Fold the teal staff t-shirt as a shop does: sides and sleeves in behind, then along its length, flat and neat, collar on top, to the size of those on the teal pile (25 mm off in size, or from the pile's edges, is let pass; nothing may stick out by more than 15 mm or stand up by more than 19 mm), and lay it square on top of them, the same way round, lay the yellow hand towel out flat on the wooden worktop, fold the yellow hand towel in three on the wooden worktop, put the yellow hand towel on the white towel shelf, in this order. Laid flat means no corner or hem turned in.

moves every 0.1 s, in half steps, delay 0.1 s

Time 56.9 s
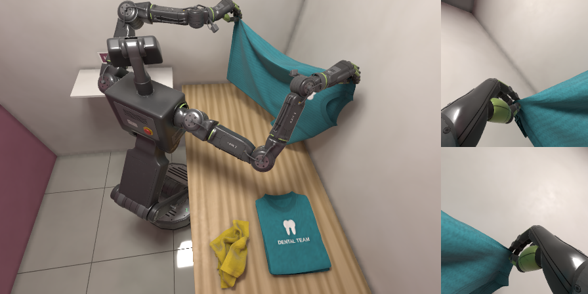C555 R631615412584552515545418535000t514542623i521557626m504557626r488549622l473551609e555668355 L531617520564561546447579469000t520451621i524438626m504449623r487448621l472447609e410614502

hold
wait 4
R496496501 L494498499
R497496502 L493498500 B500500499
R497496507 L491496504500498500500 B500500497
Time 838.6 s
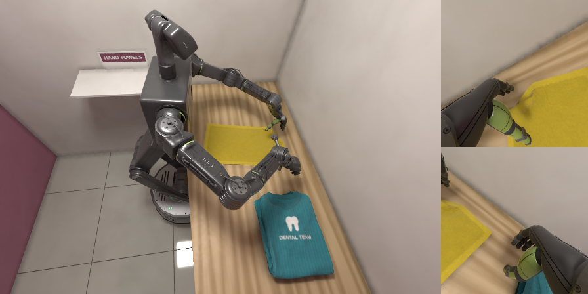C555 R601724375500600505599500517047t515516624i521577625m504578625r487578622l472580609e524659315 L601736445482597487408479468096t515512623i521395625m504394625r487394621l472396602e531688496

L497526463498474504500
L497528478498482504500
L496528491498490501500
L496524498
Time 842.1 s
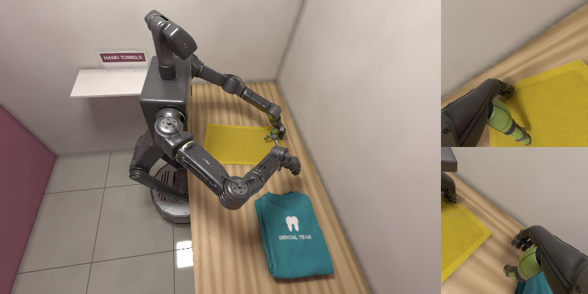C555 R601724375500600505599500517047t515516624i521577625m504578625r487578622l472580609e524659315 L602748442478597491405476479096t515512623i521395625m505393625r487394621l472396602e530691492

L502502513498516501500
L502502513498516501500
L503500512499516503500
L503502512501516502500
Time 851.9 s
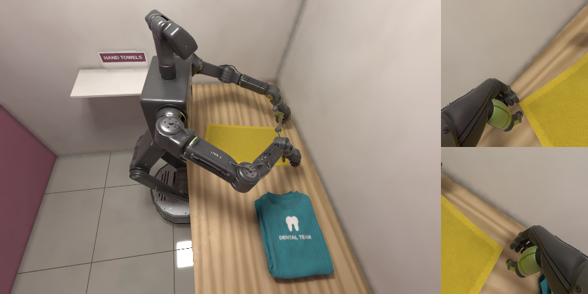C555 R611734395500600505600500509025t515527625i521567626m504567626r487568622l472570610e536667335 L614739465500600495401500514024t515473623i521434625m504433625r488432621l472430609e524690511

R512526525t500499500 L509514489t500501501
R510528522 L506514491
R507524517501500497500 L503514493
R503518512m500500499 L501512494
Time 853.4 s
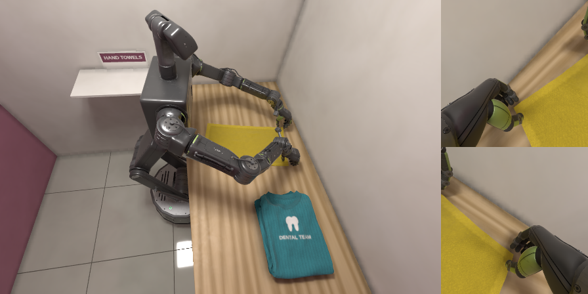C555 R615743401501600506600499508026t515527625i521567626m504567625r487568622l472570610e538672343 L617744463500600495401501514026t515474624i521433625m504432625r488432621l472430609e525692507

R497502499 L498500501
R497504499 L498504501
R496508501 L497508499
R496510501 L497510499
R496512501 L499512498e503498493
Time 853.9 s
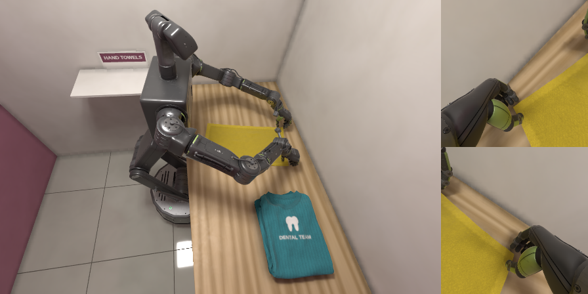C555 R614744401501600506600499508026t515527625i521567626m504567625r487568622l472570610e537673344 L617746463500600495401501513026t515474624i521433625m504432625r488432621l472430609e525692506

R496514498 L499514498e503498493
R496514498 L499512498
R494512499 L497512499
R496508501 L497506499
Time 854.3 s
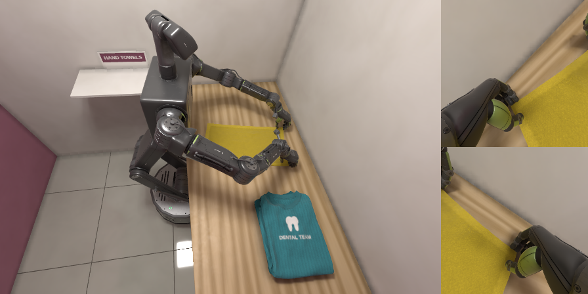C555 R614748401501600506600499508026t515527625i521567626m504567625r487568622l472570610e537675345 L617749463500600495401501513026t515474624i521433625m504432625r488432621l472430609e525692505

R497504499 L497504499
hold
hold
R497498499
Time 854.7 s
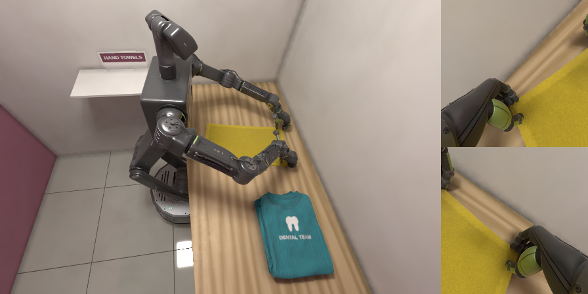C555 R614749401501600506600499508026t515527625i521567626m504567625r487568622l472570610e537675345 L617750463500600495401501513026t515474624i521433625m504432625r488432621l472430609e525693505

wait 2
R497502499 L497500499
R497504499 L497504499
R497504499 L497506499
R497506499 L497504499
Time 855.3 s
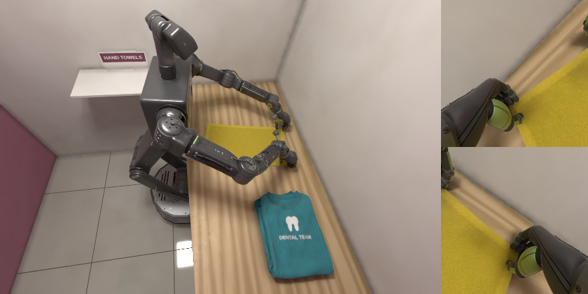C555 R614750401501600505600499508026t515527625i521567626m504567625r487568622l472570610e537676345 L617751463500600495401501513026t515474624i521433625m504432625r488432621l472430609e525693505

R497508499 L497504499
L497506499
R497508499 L497506499
L497508499m500500501
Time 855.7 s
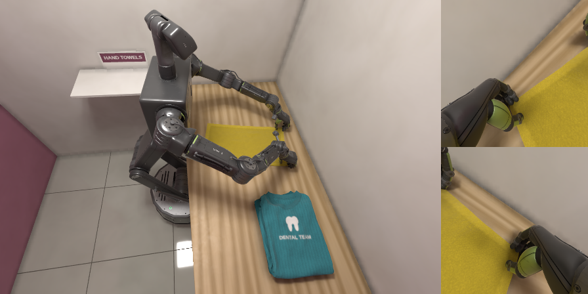C555 R614750401501600506600499508026t515527624i521567625m504567625r487568622l472570610e537676346 L617752463500600495401501513026t515473624i521432625m504432625r488432621l472430609e525693504

Rt501500500m499501501
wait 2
Rm500501501
Ri499501500 L497506499i501500501
hold
Rt501500500
Ri500501500
Rm500502501 Lt500500501
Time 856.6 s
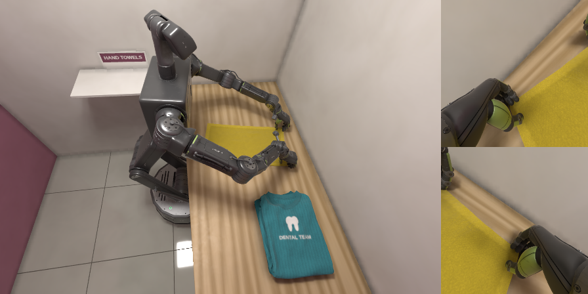C555 R614750401501600506600499508026t515526624i520567625m504567625r487568622l472570610e537676346 L617752463500600495401501513026t515474625i522433626m504433625r488432621l472430609e525693504

hold
Rm500501500r500496500l500496500 Lt500499500i500503499m500501500r500505500l500505500
R494508499t501510498i500495499m500497499r500494500l500494500 L496508501t501492498i499507498m500503499r500509500l500509500
Rt502521494i500490497m500494498 L493508500t501486496i499510498m500505499
R492508498t504534487i500483495m501491497 Lt502477493i499512497m500506498
R492506498t505536482i500481493m501489497r500498500l500498500 L493506500t503471488i499515495m500508498
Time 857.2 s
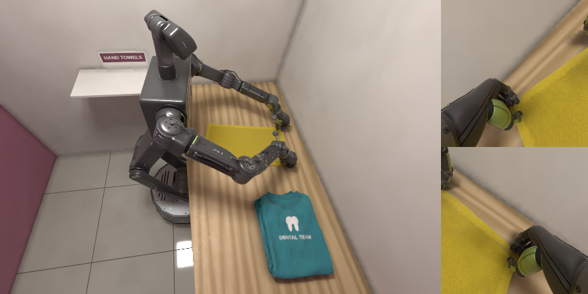C555 R614751401501600506600499508003t517543620i521559623m504562623r487562622l472564610e537677346 L617752463500600495401501513007t516462622i521442624m504437624r488440621l472438609e525693504

R492504498i499484494m500491497r500498500l500497500 L491504501t504471485i499516493m500509497r500502500l500502500
R490504500i499482493m500492498r500497500l500497500 L489504502500500500500t504473485i499517492m500508497r500502500l500502500
R490506500t503525485i499481493m500491497r500497500l500497500 L489506502t504475486i500520492m500507498r500503500l500503500
R492506498t504525485i500480492r500497500l500497500 Lt503482490i501518493m500505499r500503500l500503500
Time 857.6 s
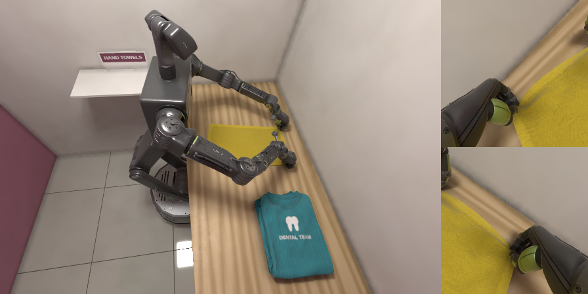C555 R613751401501600506600498508000t516546619i521560624m504559623r487559622l472561610e536677345 L616752463501600495401501514000t516448616i519444623m504445621r488443621l472441609e524694505

R490508500t504526485i499479492m500490497r500497500l500497500 L493504500i500519492m501505499r500503500l500503500
R490508500t504527484r500497500l500497500 L492506498t503481489i496519492m501505499r500504500l500504500
R490508500i498478491m501490496 L492504498t503488493i495509496m501506498r500504500l500504500
R489510498t504528483i499477491m501490496r500498500l500498500 Lt503492497i496507498m500505500r500504500
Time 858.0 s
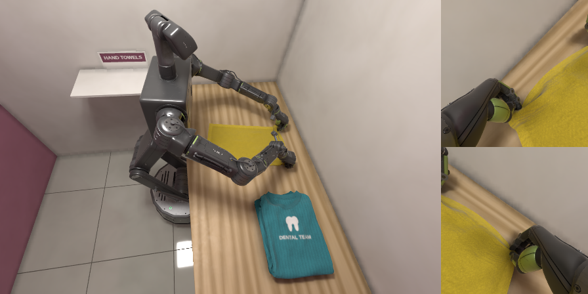C555 R612751401502600506600498508000t515546620i518560624m504557624r487555622l472557610e536677344 L615753463501600495401501514000t514438612i521454621m504448621r488448621l472446610e523695506

Rr500498500 L493504500t500520513i500493505m500498504r500505500l500506500
Rm501490496l500498500 Lt501520512i501495504m500499503r500505500
R494508499t504529483i498477490m501489496r500498500 L497508502t503518511i502497503m501501502
Lt502515509i500502501m501503501
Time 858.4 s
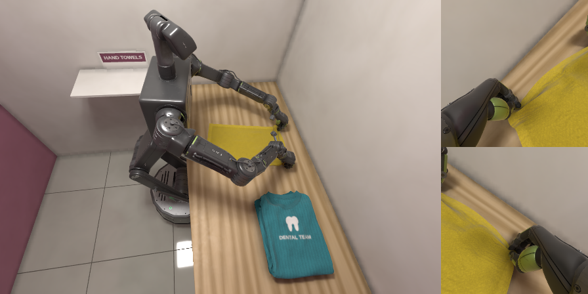C555 R612750401502600506600498508000t517546620i523559625m504556624r487554622l472556610e536677344 L614752463501600495401502514000t514439616i522450625m503448624r488452622l472451610e523695506

Rt504529482i497476489l500499500 Li499503500m501503501
R494510499m501489495r500499500 Li499504499m501504501
Rt505529482 Lt502510504i498506498m501502499
Rl501499500 Lt503496497i497516494m501506497
Lt505481487i496523489m501510494
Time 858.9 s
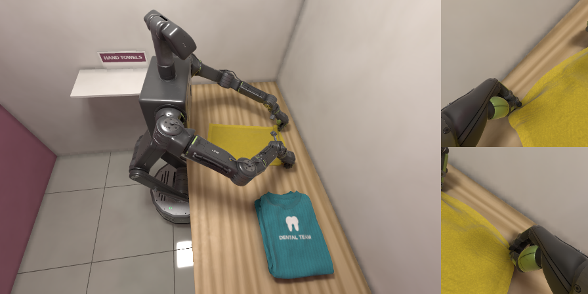C555 R612750401502600506600498508000t517547620i522560625m504556624r487552622l472555610e536677344 L615752463501600495401502514000t514441619i523447626m504450625r488453621l472451610e524694506

L494512502t506476482i495527486m501512493
Lt507477484
Lt507479485m502511494
Li496522488
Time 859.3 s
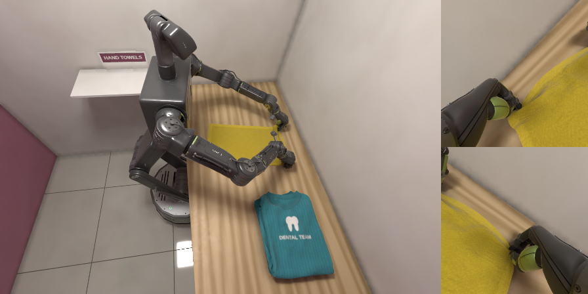C555 R612750401502600506600498508000t517547620i522560625m504556624r487552622l473554610e536677344 L615752463501600495401502513000t516438617i523452625m506451624r488453621l472451610e524694506

hold
Lt507481486m502509496
Li497520489
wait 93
L498498501500500500500
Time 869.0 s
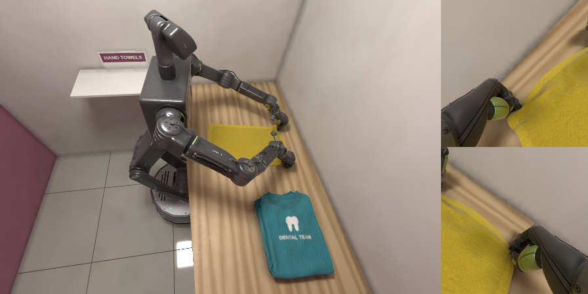C555 R612750401502600506600498508000t517547620i522560625m504556624r487552622l473554610e536677344 L615752463501600494401502514000t512436615i521454624m503454623r488453621l472451610e523695506

L497494502501500502500
L497486502
L500476500t507483488
L500470500t506493495i498511494m502502498r499496501l500496500
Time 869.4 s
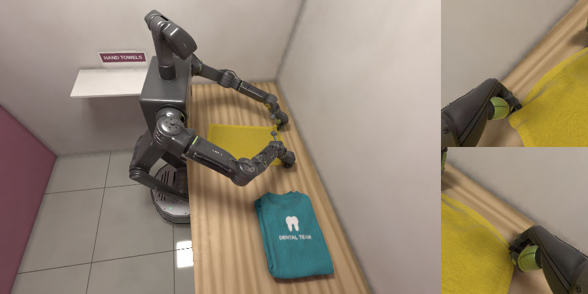C555 R612750401501600506600498508000t517547620i522560625m504556624r487552622l473554610e536677344 L614750463500600495401501514000t512436615i521454624m503454623r488453621l472451610e524694507

L498470501t504511504i499501498m501498500r500493500l500494500
L497474499t503531508i501479502m500481502r499482500l499480501
L494482499t501545509i500468502m500469502r500471501l500472500
L491490497i501473503m498471503r500477500
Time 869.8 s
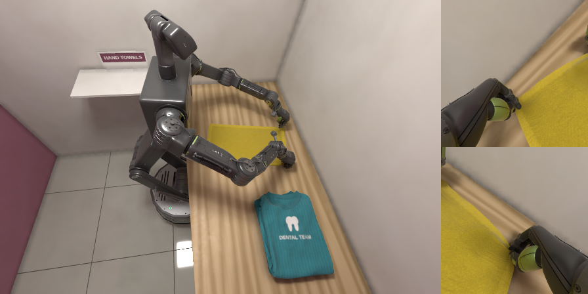C555 R612750401501600506600498508000t517547620i522560625m504556624r487552622l473554610e536677344 L614745463500600495401501514000t514442614i522449622m503443623r487436622l471433611e524692508

L489496498t501541510m500481502
L490498500t501518502i499491500m501493500r501495499l501495499
L493498500
L494498499
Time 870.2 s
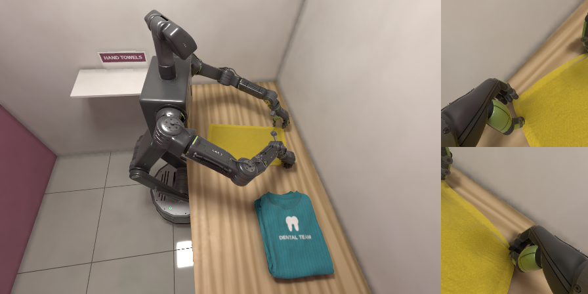C555 R612750401501600506600498508000t517547620i522560625m504556624r487552622l473554610e536677344 L612744463500600495401501514046t515484625i522423626m504422625r488422622l472419609e523693510

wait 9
L499498498
hold
hold
hold
L501500497499500498500t500495500i500502500m500501500r500502500l500502500
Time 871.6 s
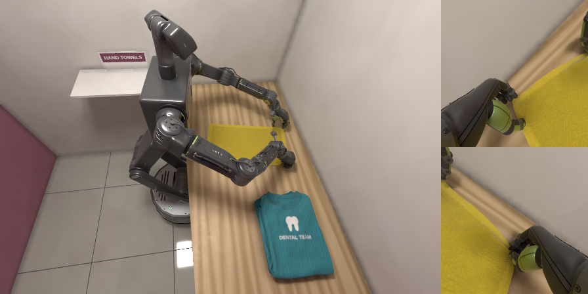C555 R612750401502600506600498508000t517547620i522560625m504556624r487552622l473554610e536677344 L612744463500600495401501514048t515485625i521422626m504421625r488421622l472419609e523693510

L504502495501498497500t500490499i500504500m500502500
L505506494501496497500t500495500i500502500m500501500
L505508494499496496500t500502500m500501500
L505510494499496496500m500501500
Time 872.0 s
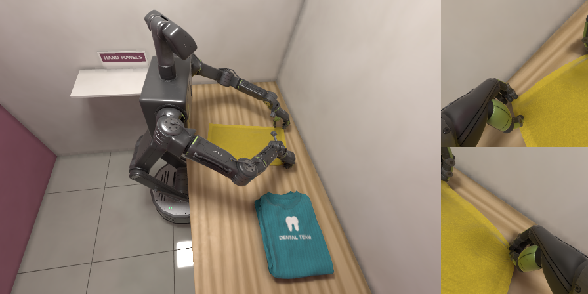C555 R612750401502600506600498508000t517547620i522560625m504556624r487552622l473554610e536677344 L614746462503600495401504511042t515480625i521424626m504423625r488423622l472421609e523694508

L504512495499494496500
L501514494499496496500
L501512497
L500508500
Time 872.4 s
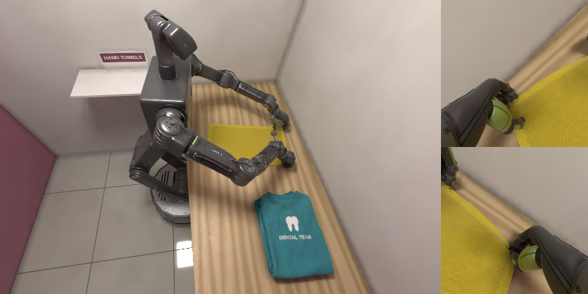C555 R612750401502600506600498508000t517547620i522560625m504556624r487552622l473554610e536677344 L614749461505600494401506509044t515483625i521424626m504424625r488423622l472421609e522696506

R494510499 L500506500
hold
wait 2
L499500498
L499502498
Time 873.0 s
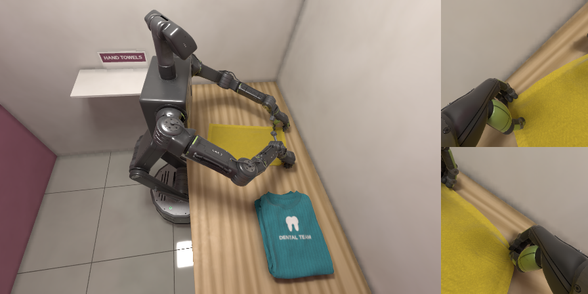C555 R612750401502600506600498508000t517547620i522560625m504556624r487552622l473554610e536677344 L614750461505600494401506509044t515483625i521424626m504424625r488423622l472421609e522696506

L497504499
L497506499
L500506500
L500506500
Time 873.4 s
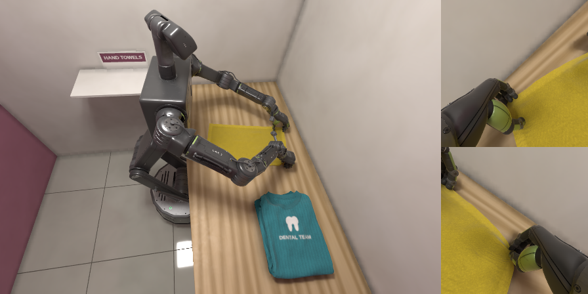C555 R612750401502600506600498508000t517547620i522560625m504556624r487552622l473554610e536677344 L614751461505600494401506509044t515483625i521424626m504424625r488423622l472421609e522696506

L497508499
Lt500499500
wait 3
L498508501
hold
hold
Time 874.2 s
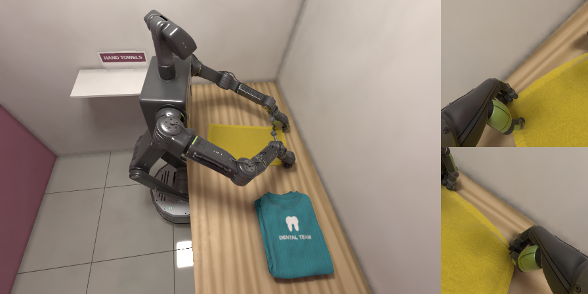C555 R612750401502600506600498508000t517547620i522560625m504556624r487552622l473554610e536677344 L614751461505600494401506509044t515483624i521424626m504424625r488423622l472421609e522696505

Lt501499500
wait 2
L498506501500500500500t501498500
hold
L498506501501500502500
hold
Lt500495500i500503500m500501500r500506500l500507500
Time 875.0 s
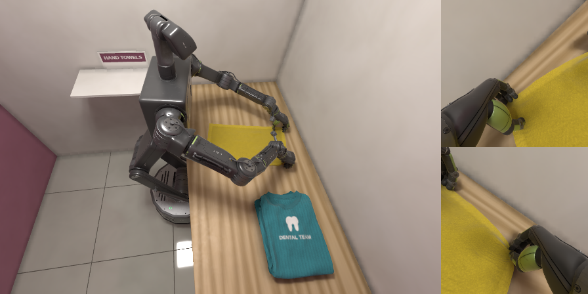C555 R612750401502600506600498508000t517547620i522560625m504556624r487552622l473554610e536677344 L614751461504600495401504509044t515483624i521424626m504424625r488423622l472421609e523696505

L497506499t501486498i500508499m500504499
Lt502477496i499512498m500506499r500506500
Li499511498m500507499r500504500l500503500
L498506501i500508498m500506499r500505500l500504500
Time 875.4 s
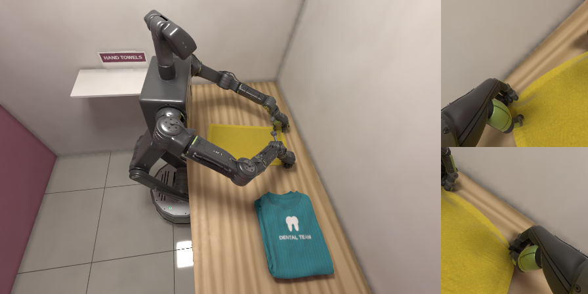C555 R612750401502600506600498508000t517547620i522560625m504556624r487552622l473554610e536677344 L614752461504600495401504509023t516469622i521433624m504428624r488429622l472428609e523696505

Lt499497500i500504500m500505500r500506500l500506500
L498504501t499503501i500501500r500505500l500506500
L498506501t499505502i500500501r500504500
Lt499505502m500501501r500503500l500503500
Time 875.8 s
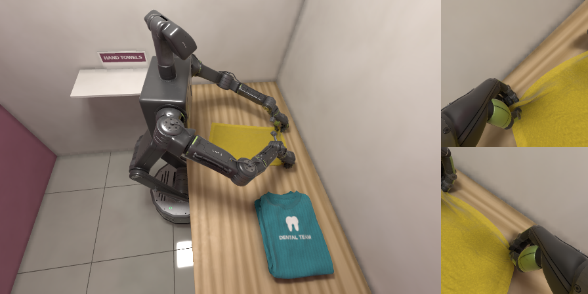C555 R612750401502600506600498508000t517547620i522560625m504556624r487552622l473554610e536677344 L615752460504600494401505509014t516464622i521436624m504434624r488436622l472434609e523696505

L496508501t499505502
Lt499505502i500499501m500500501
Lt499508502i500497501m500498501r500497500l500497500
Lt499511502i500494501m500496501r500493500l500492500
Li500494500r500492500l500492500
Lt499512502i500494500m500495501
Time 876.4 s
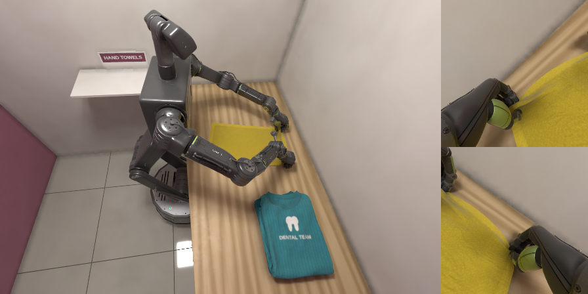C555 R612750401502600506600498508000t517547620i522560625m504556624r487552622l473554610e536677344 L615752460505600494401505509020t516468623i521433625m504433625r488433622l472431609e523696505

Lt499512502
L495508503t499513501i500497500m500496500
Lt499513501
L495510503t499510501i500503500m500500501r500502500l500501500
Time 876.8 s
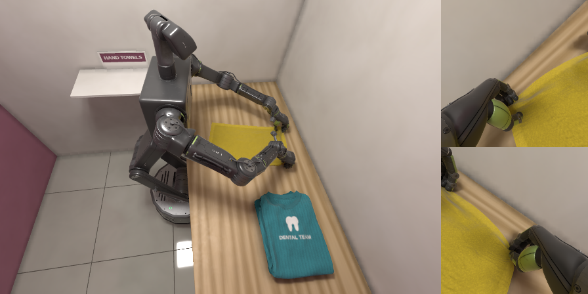C555 R612750401502600506600498508000t517547620i522560625m504556624r487552622l473554610e536677344 L615752460504600494401505509030t515474624i521428625m504429625r488429622l472428609e523696505

Lt500495500m500501500r500504500l500504500
Lt502480495i500510498m500506499
Lt504466488i500515495m500509497
L497508502t505462482i499519493m500511496r500502500l501502500
